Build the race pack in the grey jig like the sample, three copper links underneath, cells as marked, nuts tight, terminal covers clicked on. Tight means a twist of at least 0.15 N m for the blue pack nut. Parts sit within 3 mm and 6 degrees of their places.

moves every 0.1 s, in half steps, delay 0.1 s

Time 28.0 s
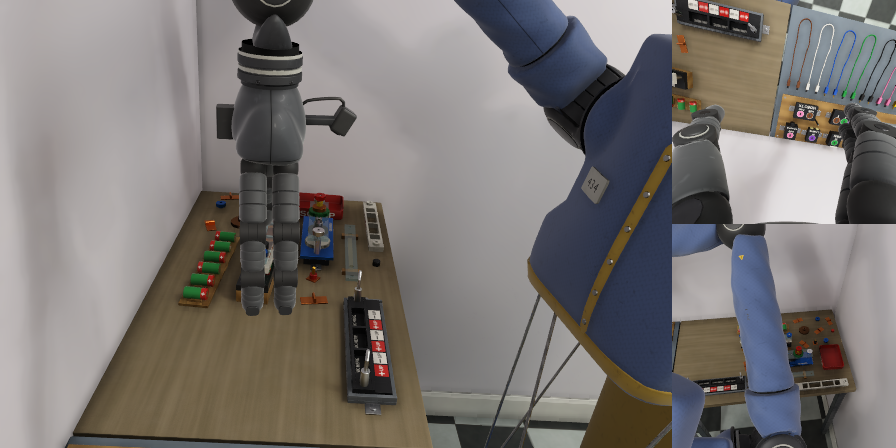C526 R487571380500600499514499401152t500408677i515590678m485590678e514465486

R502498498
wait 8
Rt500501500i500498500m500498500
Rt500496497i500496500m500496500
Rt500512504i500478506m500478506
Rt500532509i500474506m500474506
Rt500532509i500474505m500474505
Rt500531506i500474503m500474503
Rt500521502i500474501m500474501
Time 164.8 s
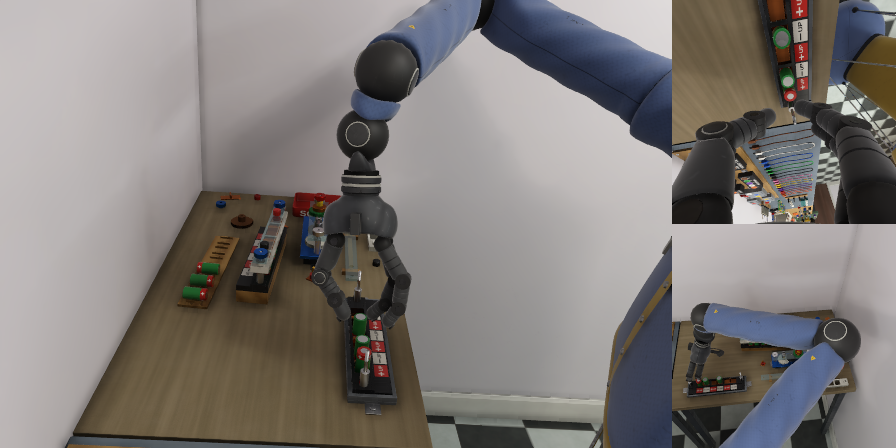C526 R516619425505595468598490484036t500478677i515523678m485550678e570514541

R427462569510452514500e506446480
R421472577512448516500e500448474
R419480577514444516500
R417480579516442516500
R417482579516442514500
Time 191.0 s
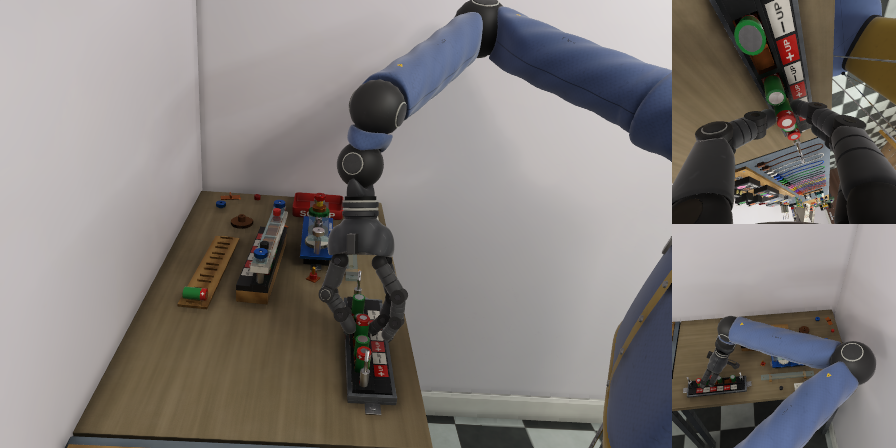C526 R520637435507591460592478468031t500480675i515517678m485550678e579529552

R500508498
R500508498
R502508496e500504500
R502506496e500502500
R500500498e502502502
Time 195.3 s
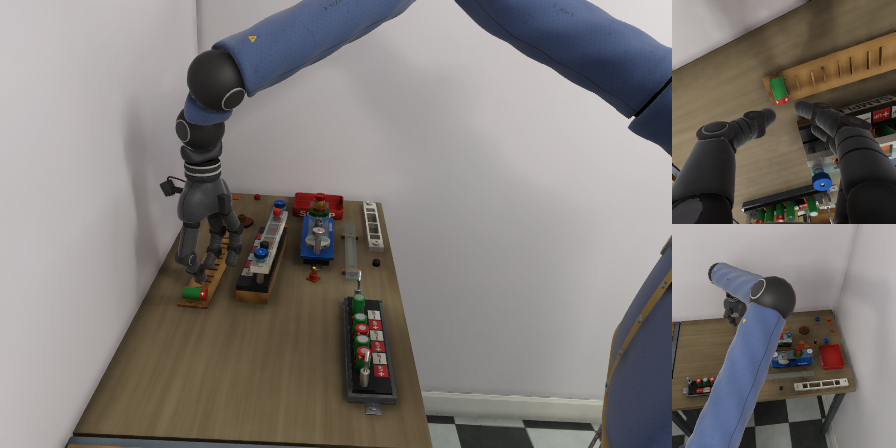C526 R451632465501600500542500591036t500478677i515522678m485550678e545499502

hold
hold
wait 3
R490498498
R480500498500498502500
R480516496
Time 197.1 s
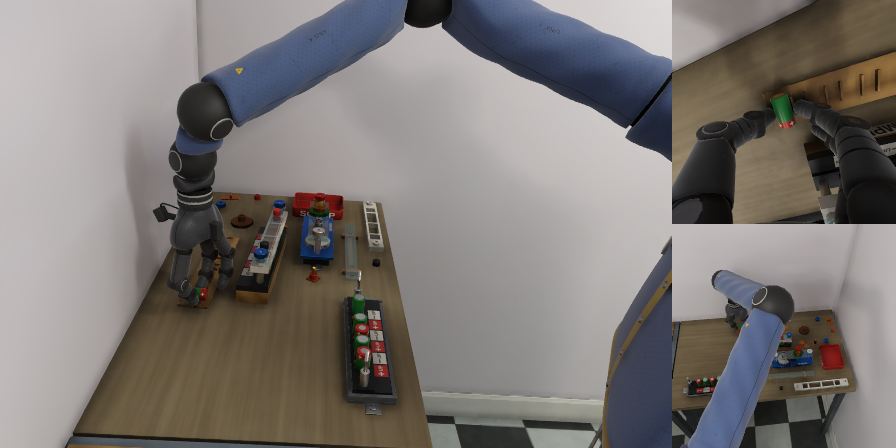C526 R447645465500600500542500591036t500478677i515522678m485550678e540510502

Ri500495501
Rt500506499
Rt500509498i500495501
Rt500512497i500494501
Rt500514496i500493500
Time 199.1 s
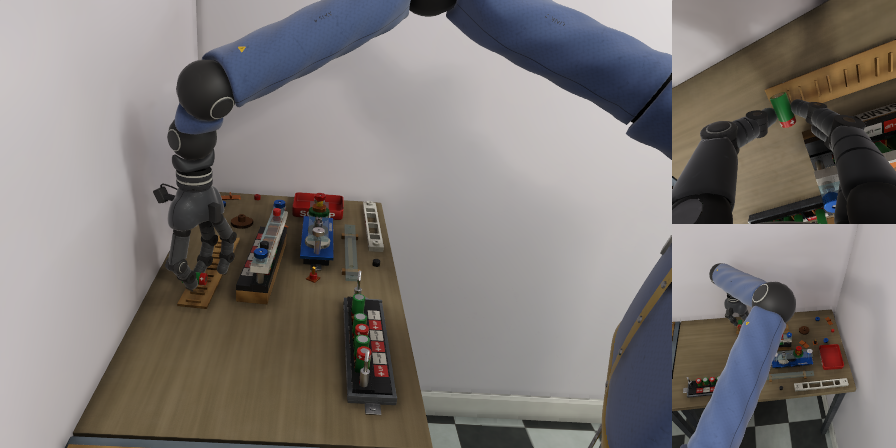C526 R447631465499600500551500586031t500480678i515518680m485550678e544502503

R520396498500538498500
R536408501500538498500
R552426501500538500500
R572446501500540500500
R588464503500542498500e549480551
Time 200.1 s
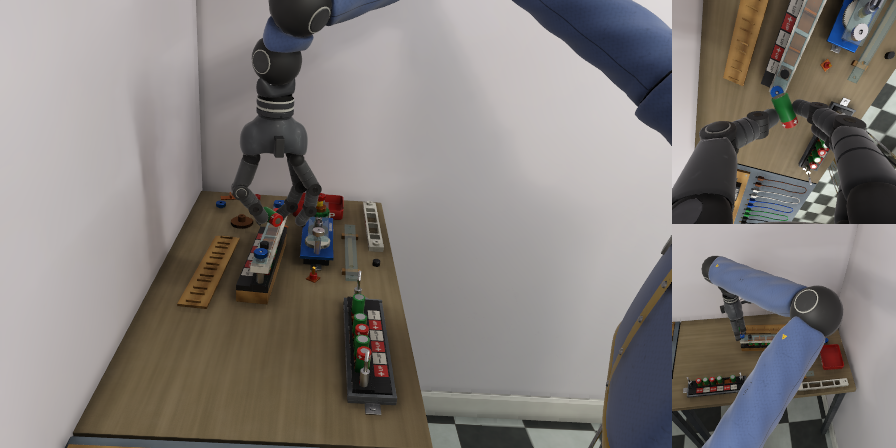C526 R486603467499600501598501518030t500483676i515520680m485550678e575485529

R618514504498550496500e559518563
R608528504498544498500
R596542504500538498500
R572558499500532496500
R546568497500526496500
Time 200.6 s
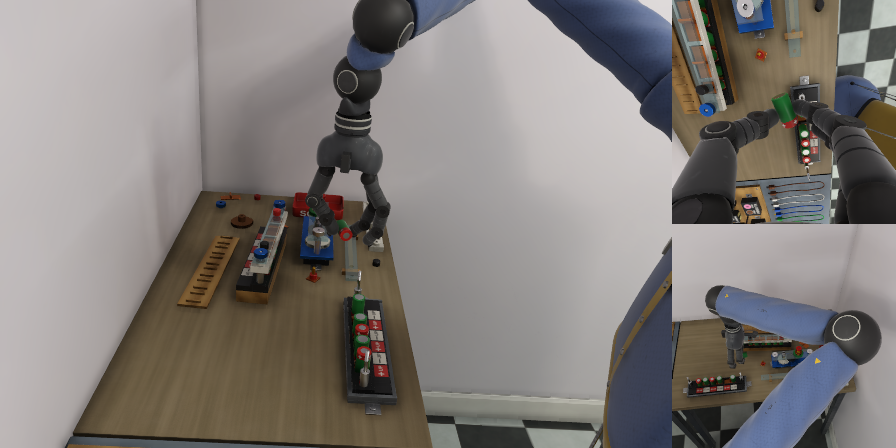C526 R515611469499600500597501476030t500483676i515520680m485550678e587493543

R524562498500518498500e492540516
R510546498500510500500e492528510
R504528500500506500500
R502518502
R502516504
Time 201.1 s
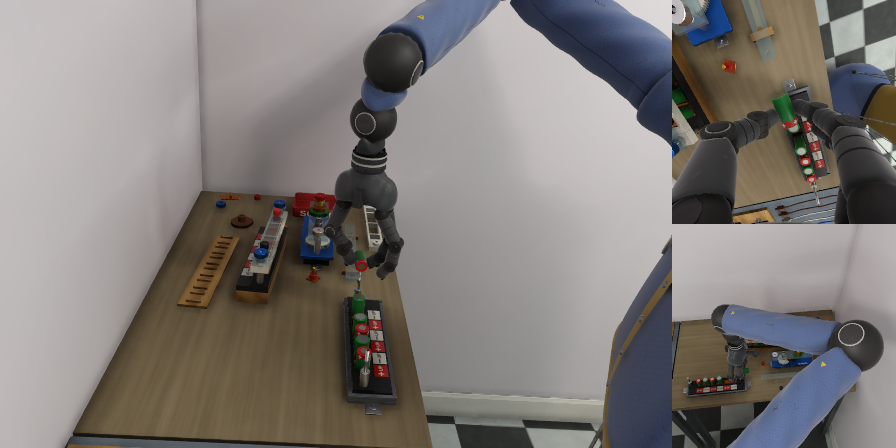C526 R520625469500600500593500463030t500483675i515520680m485550678e585500546

R500516504
R500516500
R500516496
R502514492
R502508492
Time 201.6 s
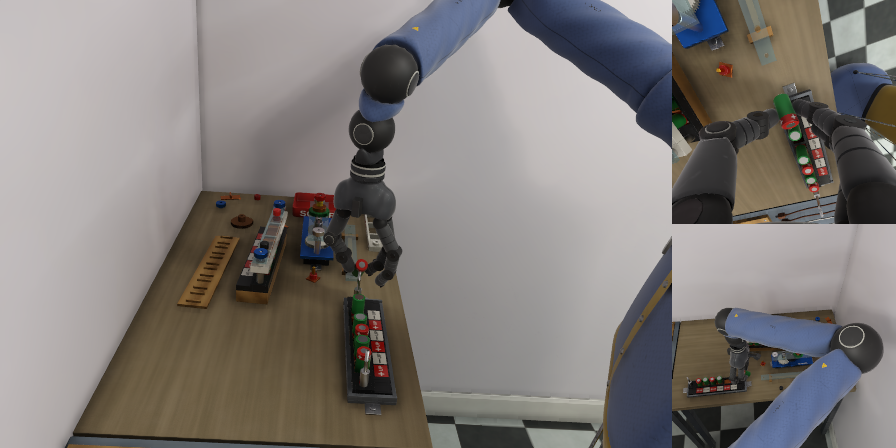C526 R520630470500600500593500463029t500483675i515520680m485550678e583503546

R500502494
R500496496
R500484500
R500464502
R500434500498500500500e528464500
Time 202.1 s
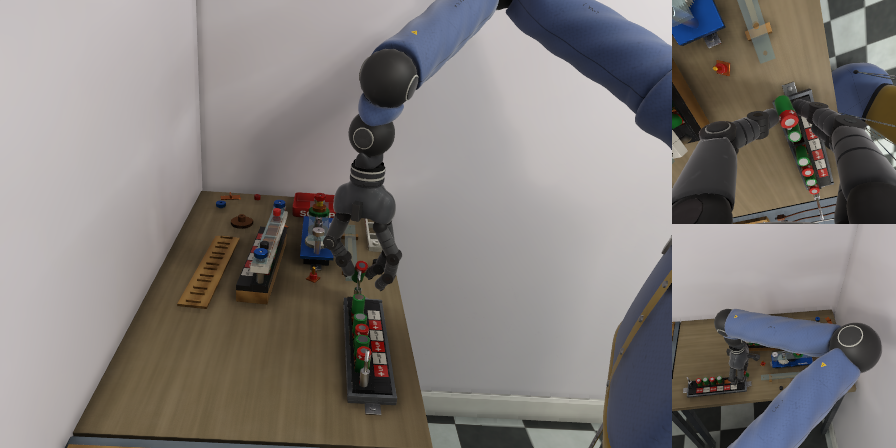C526 R520630470500600500593500463029t500483675i515520680m485550678e583503546

R500410494496500498500e536454501
R500408488490500496500e540464507
R500426480482500494500e538484515
R500456470482500494500
R501486458482500496500
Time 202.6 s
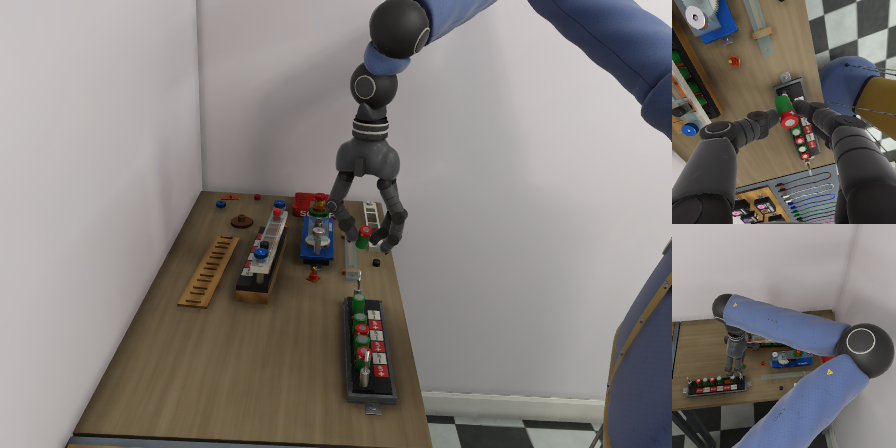C526 R520608467503599490593494464029t500483675i515520680m485550678e593493548

R499524442478502496500
R501556436476502494500
R501574442482500496500
R501576454490500498500
R502560470
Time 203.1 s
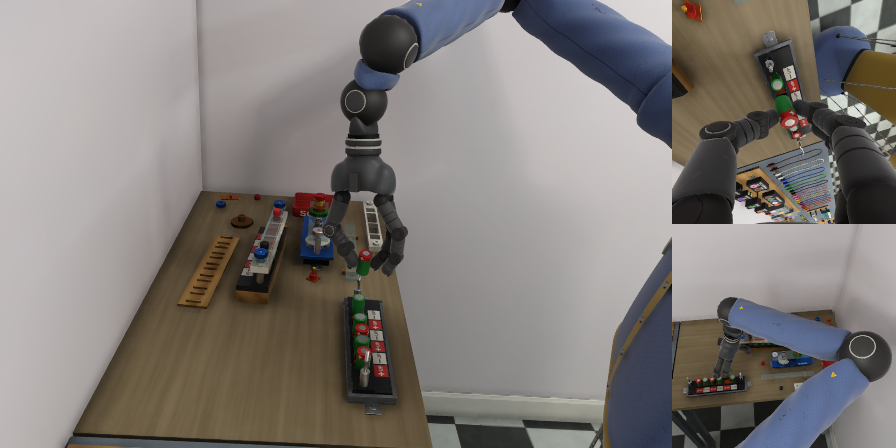C526 R520620452507596473592483465029t500483675i515520680m485550678e585510551

R502540486e488542508
R502518496e498528508
hold
hold
hold
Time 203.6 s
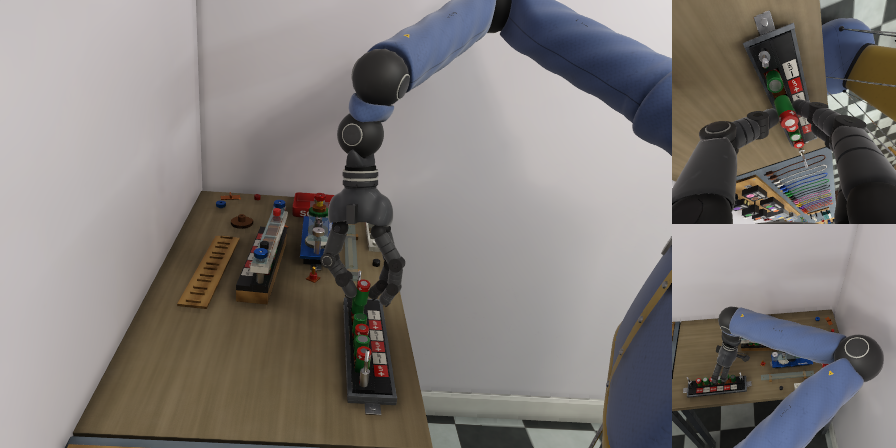C526 R520628450507596472592483465029t500483675i515520680m485550678e584515551

hold
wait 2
R500500498496500500500
R498502500488500498500
R498504502482502496500
R500508500478502496500
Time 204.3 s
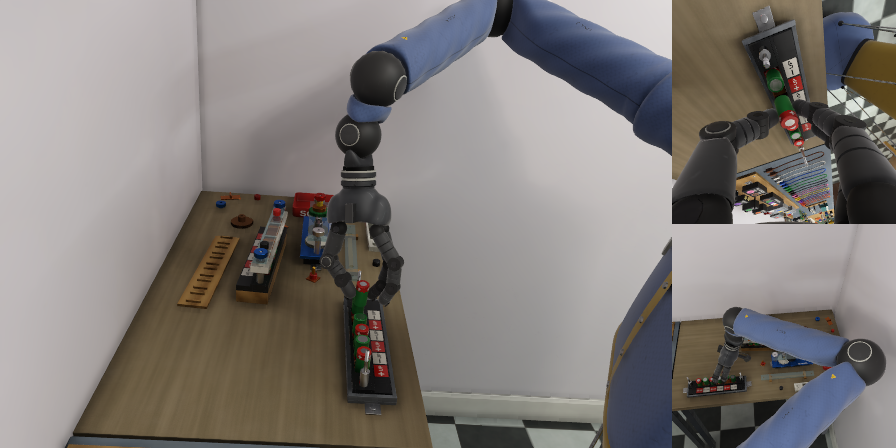C526 R519629450509593465592479466029t500483675i515520680m485550678e587519555

R500510498484500498500
R500508498492500498500
R502508496
R500508496
R500508498
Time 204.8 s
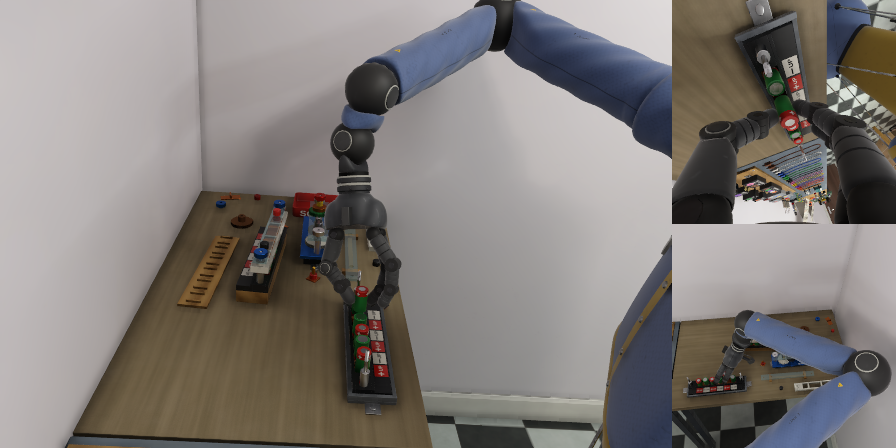C526 R519632450510590458591474468029t500483675i515520680m485550678e589525558

R502508498
R502510498
R502510498
R500508496
R500508496
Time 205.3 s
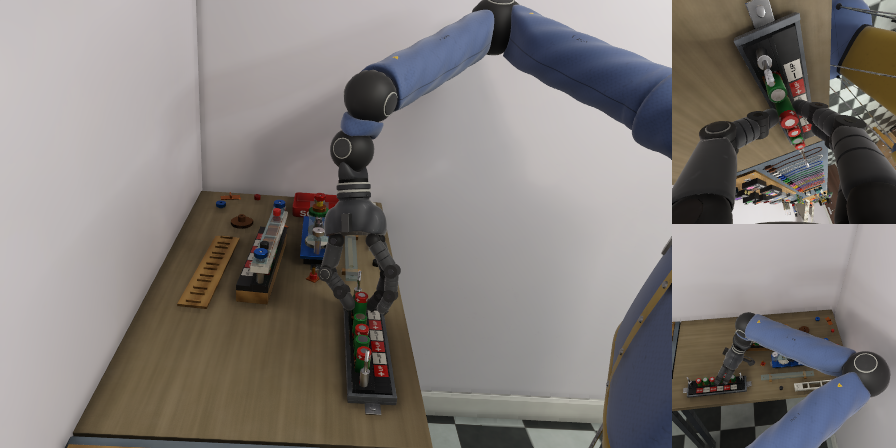C526 R520635450510590457591474468029t500483675i515520680m485550678e588527558

R500508498
R500508498
R500508498
R502508498
R502508498
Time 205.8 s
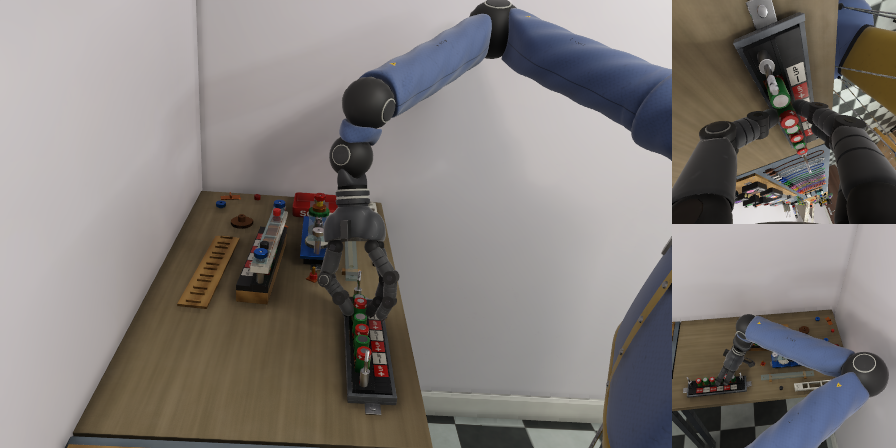C526 R519638450510590458591474468029t500483675i515520680m485550678e588529558

R500508498
R500506498
hold
hold
hold
Rt500496500i500505499
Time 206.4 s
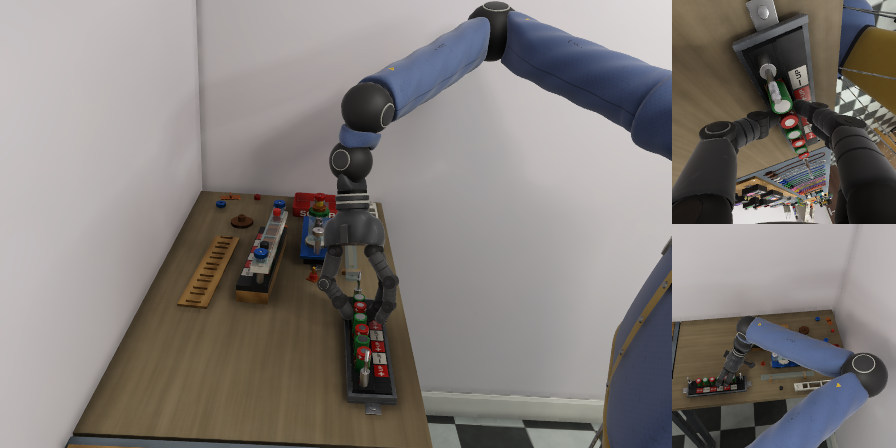C526 R519640450510590458591474468029t500483675i515520680m485550678e588530558

Rt500494500
Rt500494500i500505499
Rt500498500i500503499
Rt500501501i500500499
Ri500498499
Rt500501501i500498500
hold
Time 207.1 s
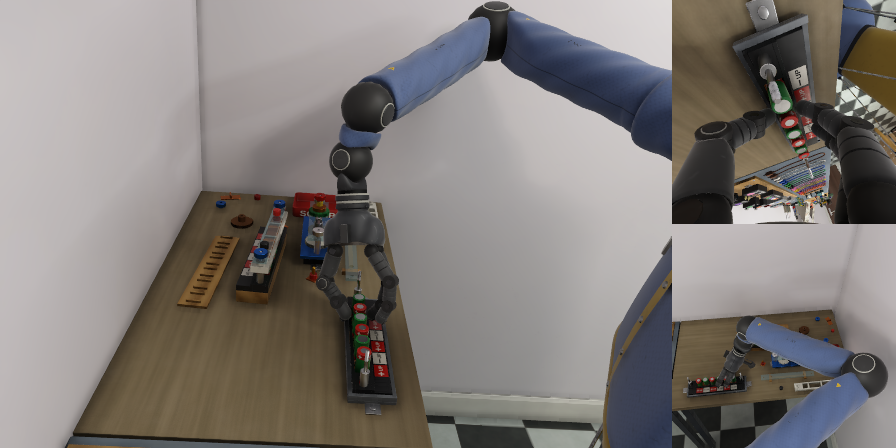C526 R519640450510590458591474468036t500478676i515523678m485550678e588530558

hold
R500484496t500482494i500515488m500492493e504490502
R500468498t500485488i500512482m500488488e508476500
R502446500504498502500t500489483i500509484m500487483
R504428506506494504500t500500487i500505493m500490488
R506426522510492506500t500502493i500499498m500496494
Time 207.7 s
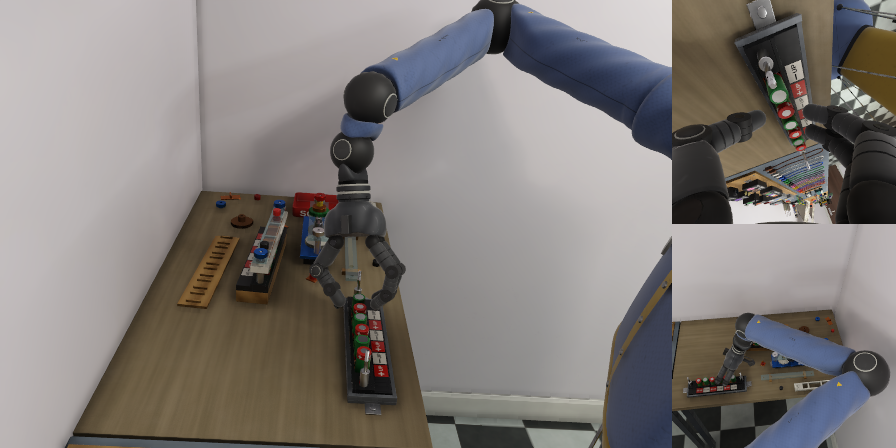C526 R520631451510591459592476468047t500465662i515533661m485536663e590522557

R509436544514490508500t500501501m500501501
R513456568518486508500t500496508i500495499m500499500e540446507
R517476590520482508500t500494505i500499499e544450507
R520496602524480510500t500500498m500501500e544460507
R522508608526478510500t500503494i500499500m500500499e544472511
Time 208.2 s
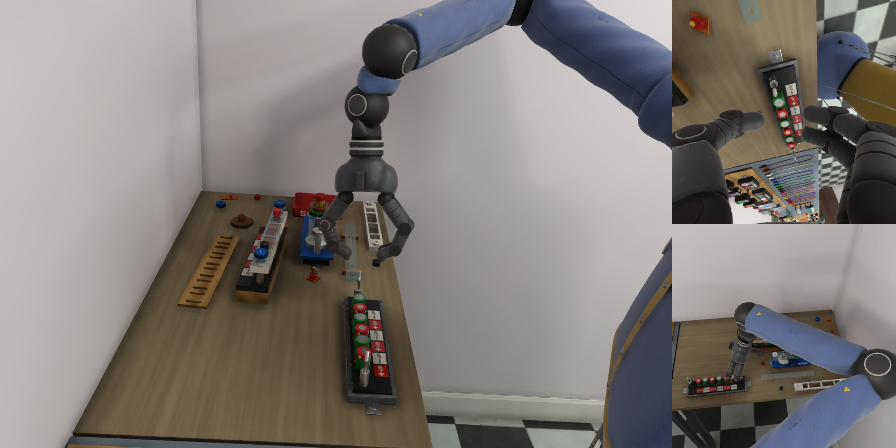C526 R523619469506596474597488478047t500463664i515531660m485533661e601508559

R522514610528478510500i500500501m500499499e542482511
R520518612528480508500t500500499i500499500m500497499e542490515
R520518612524482506500t500501499i500501500m500499500e544494515
R522518612520486504500t500501500m500499500e550500519
R522518614514492502500e560514527
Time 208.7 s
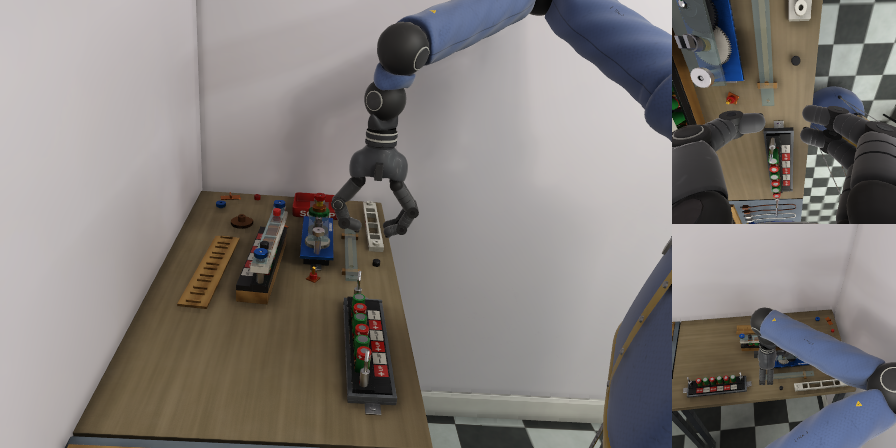C526 R529624501500600496600500495043t500466659i515531660m485532660e615505563

R522518614e564524529
R522518614e564528527
R520518614e564528525
R520518614e562526523
R522518612e554524519
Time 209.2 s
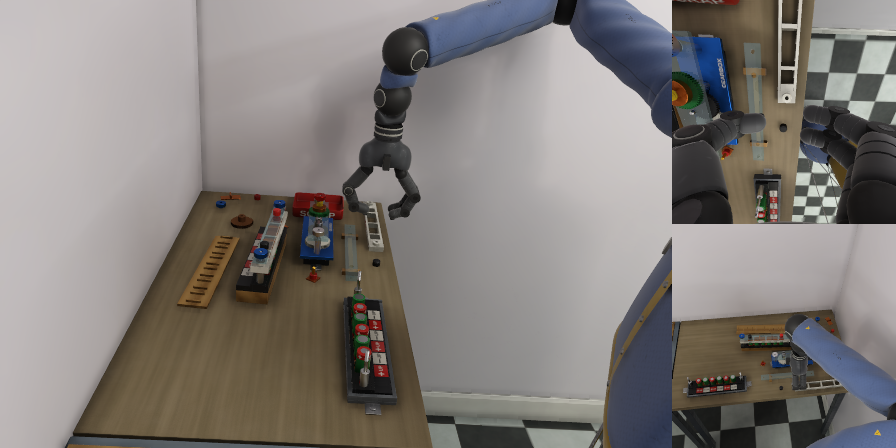C526 R534629534500600499600500498042t500467659i515532660m485532660e633511570

R520514602e544522515
R517512586e534520511
R511508562
R505504536
R504500514
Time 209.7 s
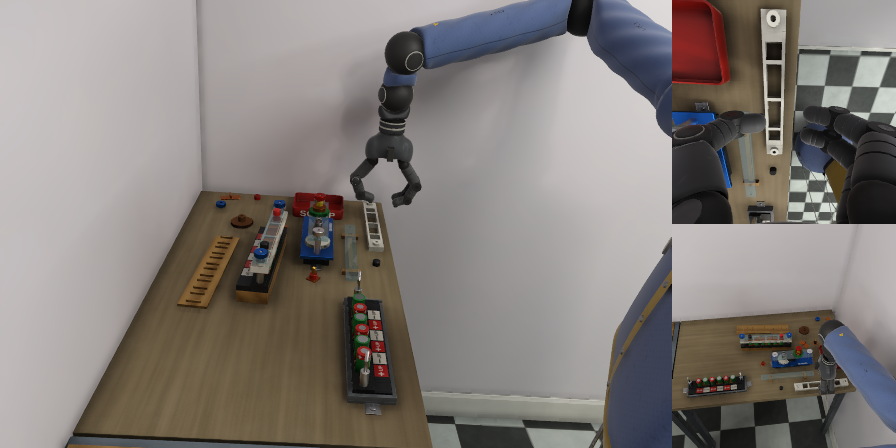C526 R539633557499600500600501497042t500467659i515532660m485532660e641515573

hold
hold
R500496498500500500500
hold
hold
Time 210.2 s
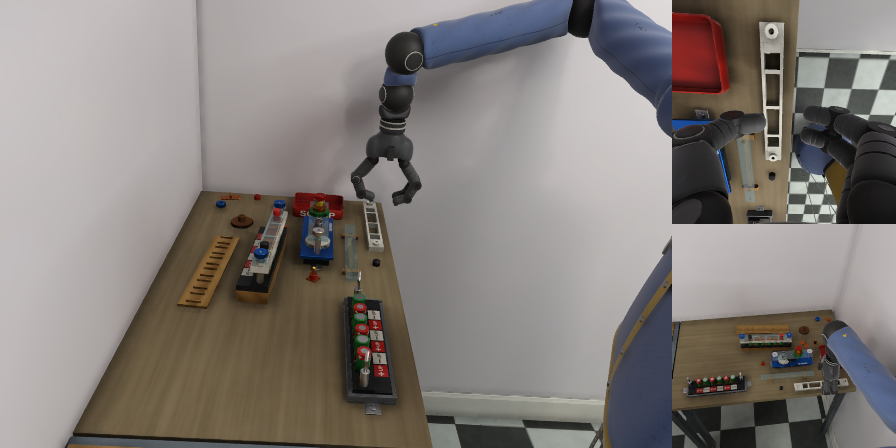C526 R539633559500600500600500497042t500467659i515532660m485532660e642515573

hold
R494506492
R488516488500498500500
R482532484500496500500
R480544480500496500500
